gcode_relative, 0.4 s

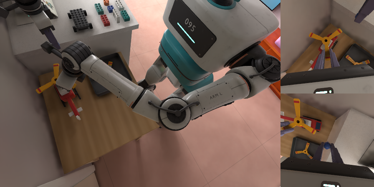R 566 -313 191, -1 0 -100, 15 -99 0, 30. L 587 -124 157, 30 -30 -90, -72 -70 0, 20. Base. Camera 523 232 721, -30 -28 -91, -85 50 13

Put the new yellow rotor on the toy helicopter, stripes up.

T1 G91 G1 X0.0 Y0.0 Z0.0 A0.0 B0.0 C0.0 S0.0
T2 G91 G1 X0.0 Y0.0 Z-11.4 A0.0 B0.0 C0.0 S0.3
